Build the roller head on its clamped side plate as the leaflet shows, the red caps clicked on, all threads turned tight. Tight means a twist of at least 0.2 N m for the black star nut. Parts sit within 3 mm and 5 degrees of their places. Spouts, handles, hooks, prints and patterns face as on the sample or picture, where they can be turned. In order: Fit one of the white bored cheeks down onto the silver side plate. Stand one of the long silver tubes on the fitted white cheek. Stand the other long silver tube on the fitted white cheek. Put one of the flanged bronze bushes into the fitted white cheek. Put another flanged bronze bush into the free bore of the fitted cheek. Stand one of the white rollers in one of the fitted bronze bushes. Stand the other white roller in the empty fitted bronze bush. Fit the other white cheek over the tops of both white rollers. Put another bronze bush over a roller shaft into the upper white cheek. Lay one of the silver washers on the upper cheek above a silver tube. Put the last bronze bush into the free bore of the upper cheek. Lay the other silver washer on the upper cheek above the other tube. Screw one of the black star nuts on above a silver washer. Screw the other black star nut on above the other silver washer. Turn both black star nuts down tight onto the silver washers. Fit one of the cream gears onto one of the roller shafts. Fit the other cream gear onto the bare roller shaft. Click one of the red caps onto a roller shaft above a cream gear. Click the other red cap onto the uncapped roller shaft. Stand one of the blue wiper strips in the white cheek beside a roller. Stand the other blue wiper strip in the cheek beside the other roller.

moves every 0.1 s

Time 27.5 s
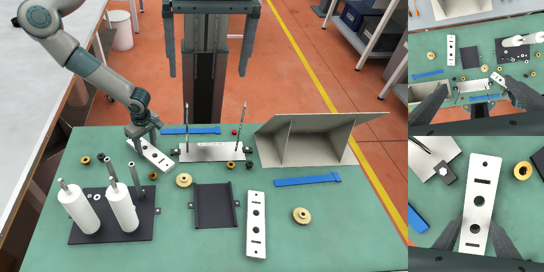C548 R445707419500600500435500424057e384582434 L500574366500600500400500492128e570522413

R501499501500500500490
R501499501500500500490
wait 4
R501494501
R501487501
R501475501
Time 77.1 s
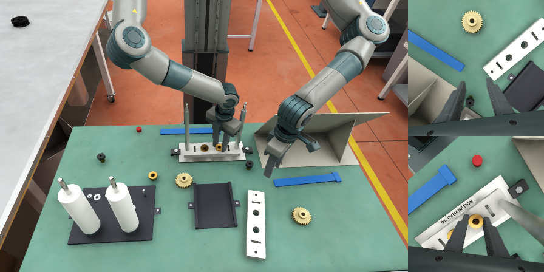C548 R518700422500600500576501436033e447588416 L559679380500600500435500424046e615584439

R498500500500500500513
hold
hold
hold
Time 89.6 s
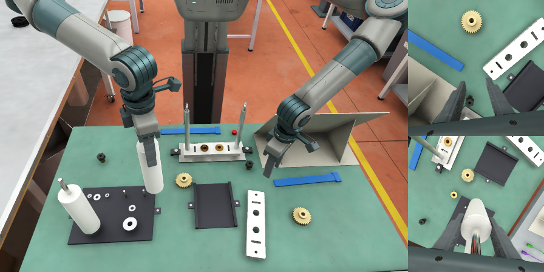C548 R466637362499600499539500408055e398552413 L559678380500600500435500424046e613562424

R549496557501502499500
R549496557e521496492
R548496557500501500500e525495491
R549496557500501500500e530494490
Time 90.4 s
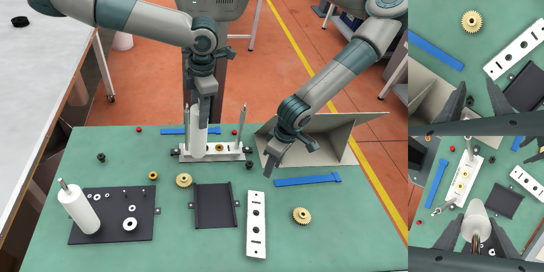C548 R496637395499600499536499407055e415549407 L559678380500600500435500424046e613562424

R547497557e549499491
R546499555501501499500e551502493
R543503552e549507494
R536513544500502499500e546513496
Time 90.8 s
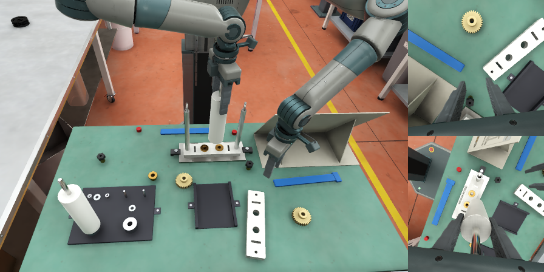C548 R514638415500600500534500406055e431549404 L559678380500600500435500424046e614562424

R527522534e539519498
R516530522500501500500e526523498 Le497502498
R508531512e516524499
R502524505e508518500
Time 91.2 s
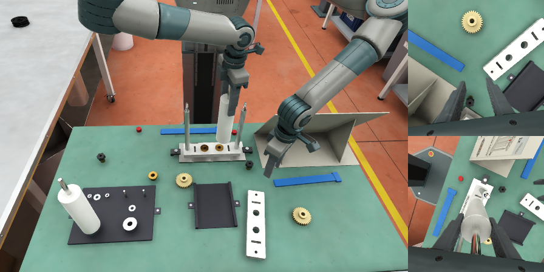C548 R521648421500600499533500406055e441556402 L559678380500600500435500424046e613562424

R500517503e503512500
hold
R499500502
hold
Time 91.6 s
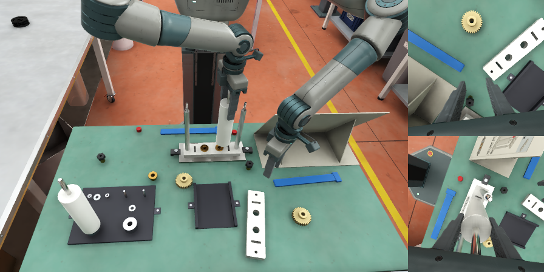C548 R521652422500600500533500406055e442559402 L559679380500600500435500424046e613561424

R499497501
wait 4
R498496501
hold
hold
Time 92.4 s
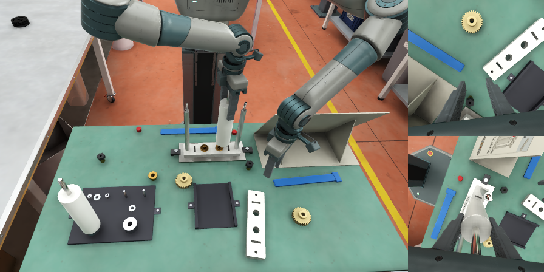C548 R520652422500600500534500406055e442559402 L559679380500600500435500424046e613561424

R498497501
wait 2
R496496501
R494496501
R492497501
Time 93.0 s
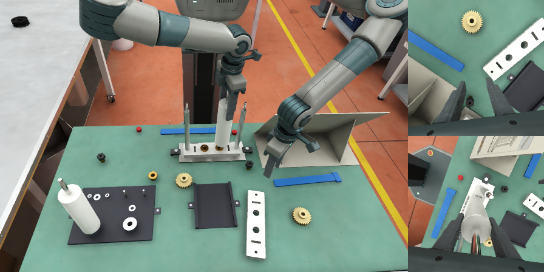C548 R519652421500600500533500406055e441559402 L559679380500600500435500424046e613561424

R492498502501500499500
R494500502
R496503502
R498506501
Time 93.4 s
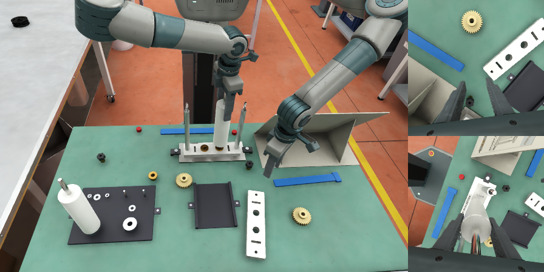C548 R518653422501600501533501406055e439560403 L559679380500600500435500424046e613561424

R499509501
R499512501
R499513501
R499511502
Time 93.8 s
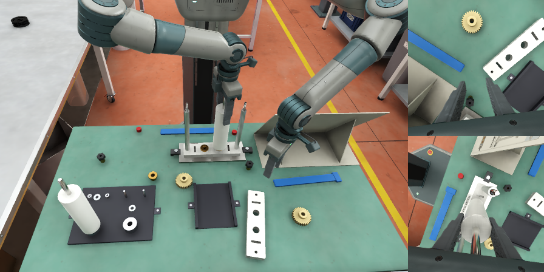C548 R517659422500600501533500406055e439564403 L559679380500600500435500424046e613561424

R499507502
R499503501
hold
hold
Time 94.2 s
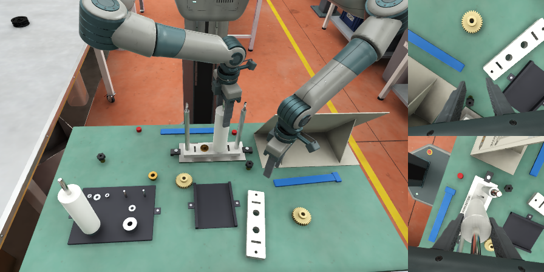C548 R517660422500600501533501406055e439565403 L559678380500600500435500424046e613561424

hold
R499500501500500500516 L499499500500498500500
L498499499500495500500
R499495501 L498499497500491500500
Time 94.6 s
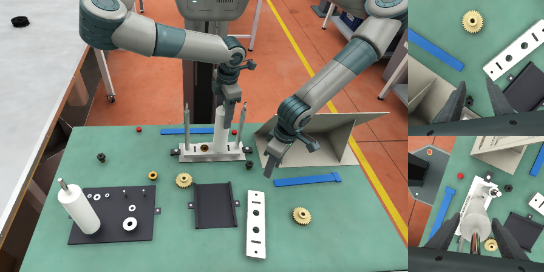C548 R517660422500600501533501406071e439566403 L559679380500600500437500422046e613561424

R499488502 L497500495499487500500
R499474501 L496500492499482500500
R499461501 L495500490500479500500
R499446501e497462499 L495499489500476500500e492505496
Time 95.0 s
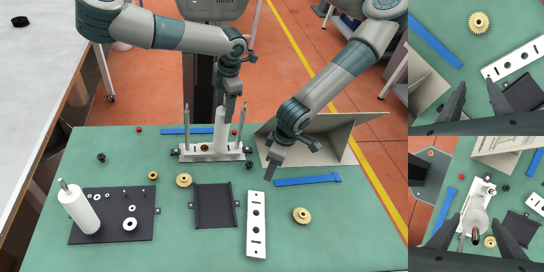C548 R517652422501600501533500406071e438561403 L558679377500600500454500411046e611562423

R499437502 L495499488500475500500e488504494
R499432501 L495500489500475500500e488505494
R496433499500501501500 L495500488500475500500
R488442492 L495500488500475500500
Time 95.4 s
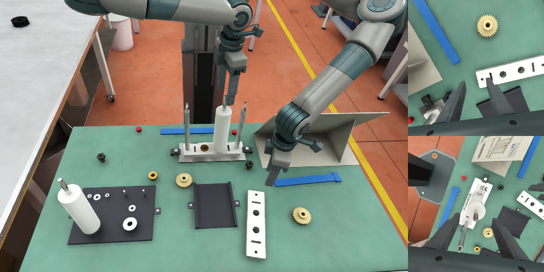C548 R517631421500600500533500406071e436546403 L556679373499600501481500402046e608563422

R479453484500502500500 L494500488499475500500
R466467473500503500500 L495500488499475499500
R456479464500504500500 L495501489500475499500
R448489457500504500500 L495500488500475500500
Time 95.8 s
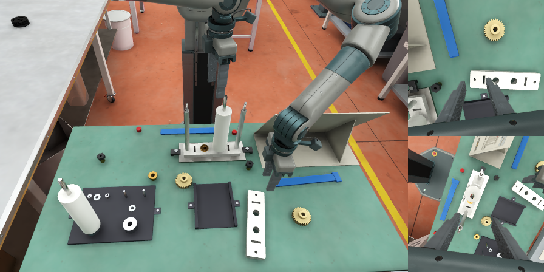C548 R506620412500600500530500405071e425539406 L555680369500600500510500401046e605565420

R445495454500504500500 L494500489500476500536
R444498453500504500500e446504514 L495499488500476500500
R444499454500504501500 L495499489500475500500
R444499454500504501500 L495499489500475500500
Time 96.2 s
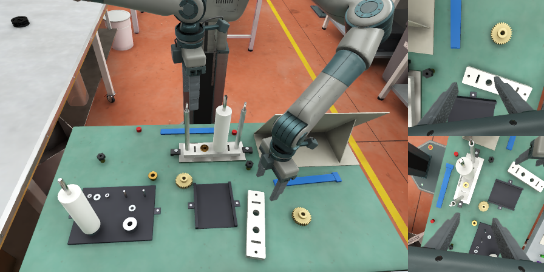C548 R488619397501600501526501403071e406540411 L553680365500600501538501407082e601566419

R444499454500504501509 L495500489499475500500
R444500453499504500500 L496501488499475500500
R444500453499504500500 L496502488499475500500
R445499453499504500500e473506513 L496503488500475500500
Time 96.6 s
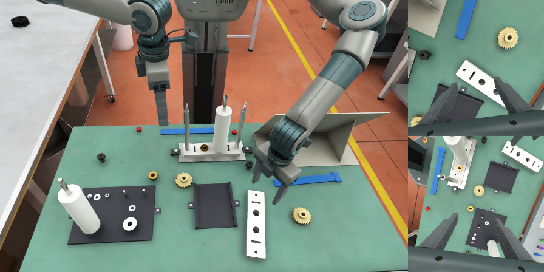C548 R469619382501600501521501402080e393542417 L551681361500600500562500422082e597568418

R445499454499504501500e479504511 L496504489500476500500
R445499454499504501500e482503510 L496504489500476500500
R445499454499504501500 L496504489500475500500
R445498453 L496503489500475500500
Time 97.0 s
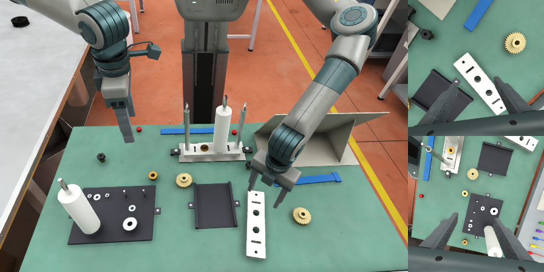C548 R450619367501600501517501401080e385544421 L550682357500600501582501442082e593570417

R445499453500503500500 L496502489499475500500
R445499453499504500500 L496503489499475500500
R446499454499504501500 L496504489499475500500
R447501454499504501500 L497511490500477500500
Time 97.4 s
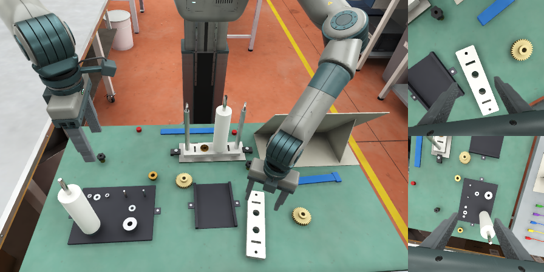C548 R431620352501600501513501401080e383546422 L548684353500600500595500468082e588573416

R449505456499504501500 L497517492500479500500
R455514461499504501500 L499526495500483500500
R464524469499503501500 L499530498500487500500
R477536480499502501500 L500527499
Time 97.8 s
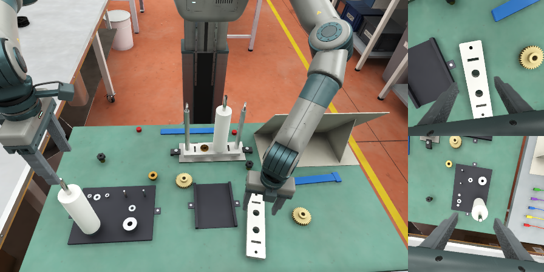C548 R416625339501600501509501400080e386550420 L547692350500600501599501487082e582580416

R488545489 L501519501
R496546496499501501500e510524493 L501510501
R499541500e510520494
R501530501
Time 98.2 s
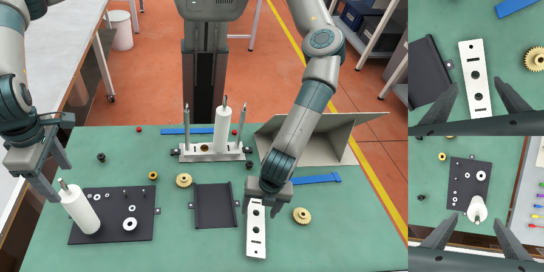C548 R413640337500600501508501400080e388557418 L547696350500600501599501488082e579585417

R502520502
R501510501
hold
hold
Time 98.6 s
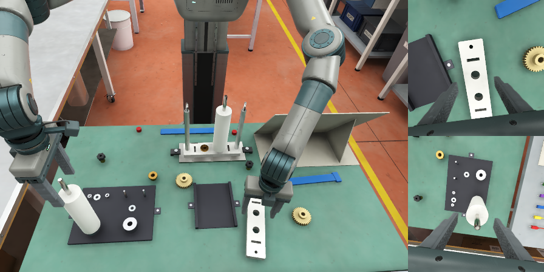C548 R413644337500600501508501400080e389559418 L547696350500600500599500488082e579585417

hold
R502498502
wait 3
R502498502 L502498503
R503498502
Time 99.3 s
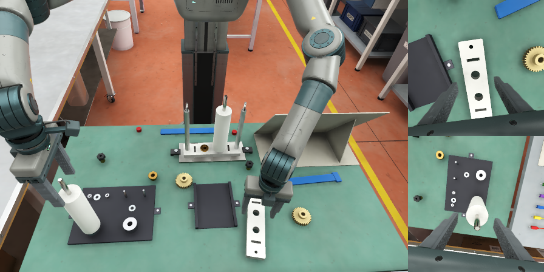C548 R414644337500600501508501400080e389559418 L547696350500600501599500488082e579585417

hold
L502499502
hold
hold
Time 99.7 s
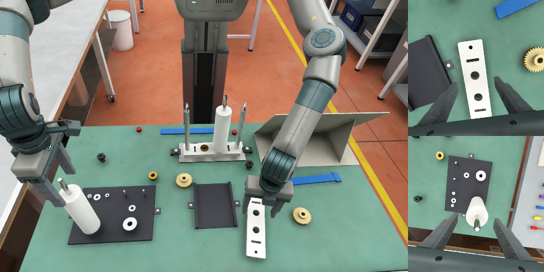C548 R414644337500600501508501400080e389559418 L547696350500600500599500488082e580584417

hold
R501503501
R502510500
R502522500
R502531500499499500500
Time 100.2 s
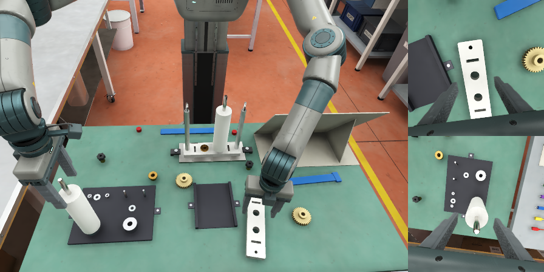C548 R414647337500600501508501400080e390561417 L547696350500600500599500488082e580584417

R501535501
R500533501
R500525501
R501516502
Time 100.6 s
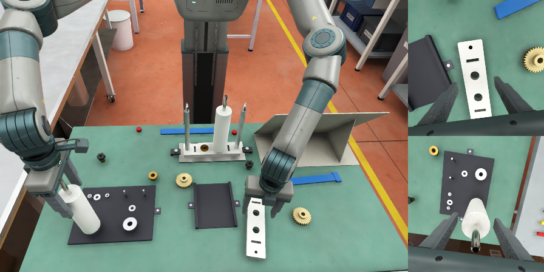C548 R414658337500600500508500400080e392567417 L547696350500600501599500488082e580584417

R501508502
hold
hold
hold
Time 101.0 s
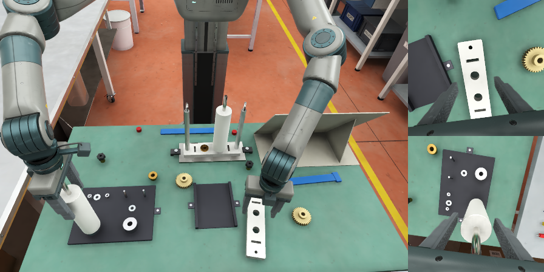C548 R414660337500600500509500400080e392569417 L547696350500600500599500488082e580584417

R501498501500500500460
R501498501500500500460
R502498502500500500460
R502498502500500500490
R501498502500500500490
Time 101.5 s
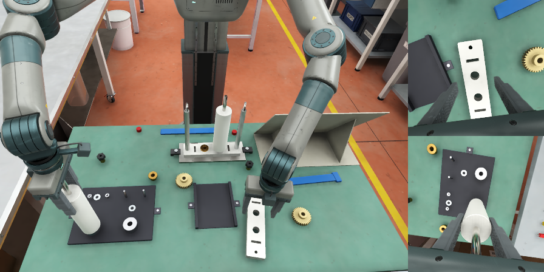C548 R414660337500600500508500400056e392569417 L547696350500600500599500488082e580584417

R501498502500500500490
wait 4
R502493502
R502486502
R501473501
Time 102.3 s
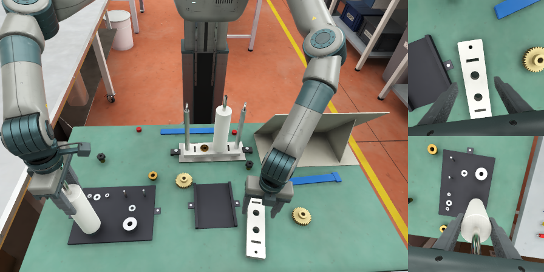C548 R414660337500600500509500400056e392568417 L547696350500600501599500488082e580584417

R502457501
R506446505
R511440510
R521448519
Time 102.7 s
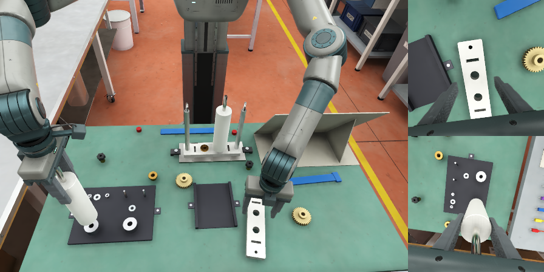C548 R416644338500600500508500400056e389561418 L547696350500600501599500488082e580584417

R532459528
R544474538e492484505
R551482543e496486503
R556488547e501490500 Le492502499
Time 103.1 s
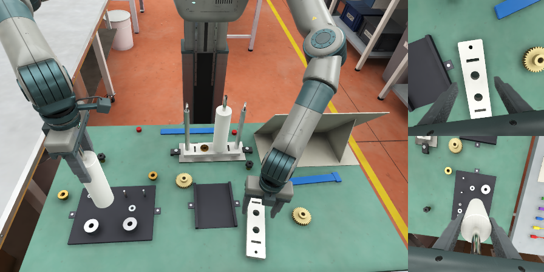C548 R430637349500600500509500400056e385554420 L547696350500600501599500488082e580584417

R557489548e504491498
R558490549e507494496
R557490549e512494493
R557492549e516495491
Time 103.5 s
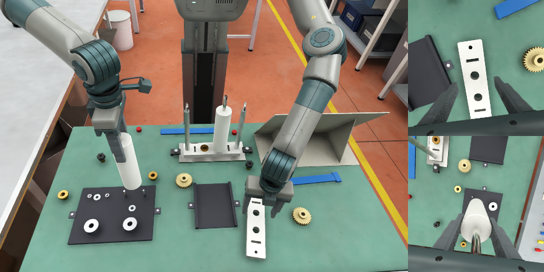C548 R449635364500600500508500400056e385552420 L547696350500600501599500488082e579583416

R557493549e520495489
R557494549e524496487
R556494550e527497486
R556495549e532500484
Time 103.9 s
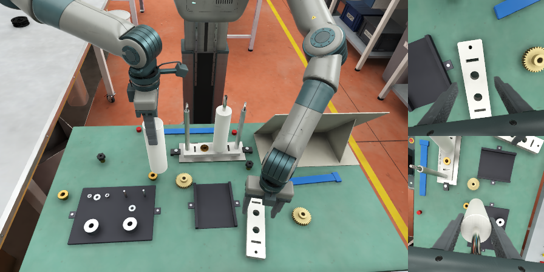C548 R467634379500600500508500400056e391550417 L548696350500600501599500488082e580583416

R557497549e536501483
R557498548e542501482
R557499549e543499483
R553500551e545501484
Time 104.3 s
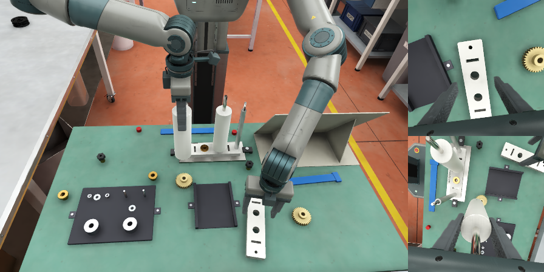C548 R486635393500600500508500400056e403550411 L547697350500600501599501488082e579584416

R548500555e544502486
R539501559e538503489
R528505560e533505492
R517514553e524510494
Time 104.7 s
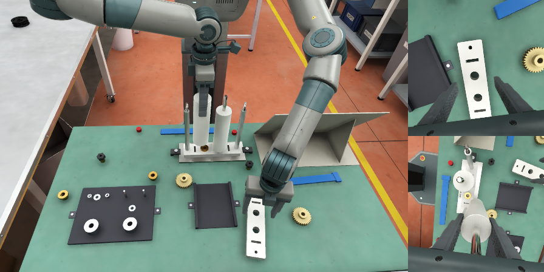C548 R499637411500600500508500400056e416550406 L548697350499600501599501488082e579584416

R509522542e518518495 Le495505500
R504529527e513524497
R501531515e507525498 Le494506500
R500525507e503517499
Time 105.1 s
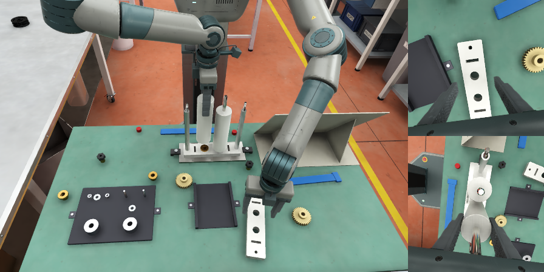C548 R501646420500600500508500400056e421557405 L548696350500600501599501488082e579584416

R500516503
hold
R500500502
hold
hold
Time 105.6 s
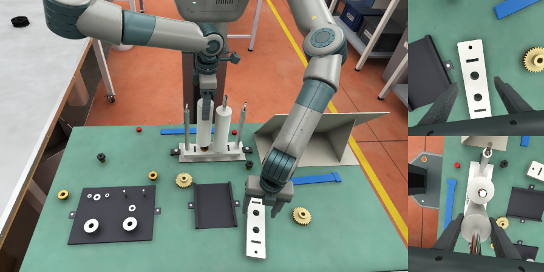C548 R501651420500600500508500400056e421560405 L548696350500600501599501488082e580584416

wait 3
R499496501
R498496501
hold
hold
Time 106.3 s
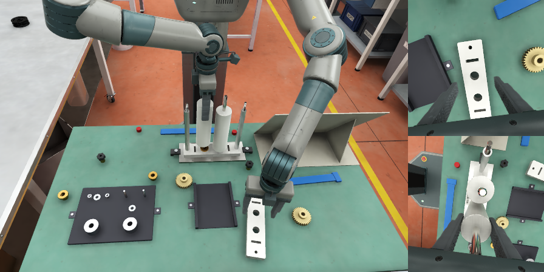C548 R501652420500600500508500400056e421560405 L548696350499600501599501488082e580584416

hold
hold
R503498502 L500501502
R506499502 L499505502
R508500503 L498512501499500499500
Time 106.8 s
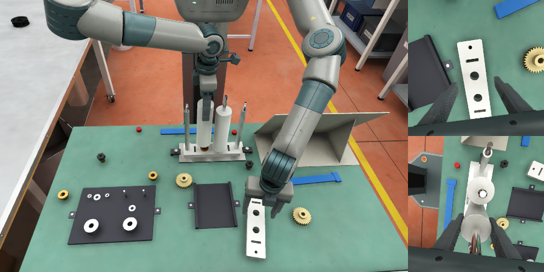C548 R502652420500600500509500400056e422561405 L548697350500600500599500488082e579584416

R507499502 L498518501
R505501502 L499521502
R502503501 L500519502
R501506502 L500515502
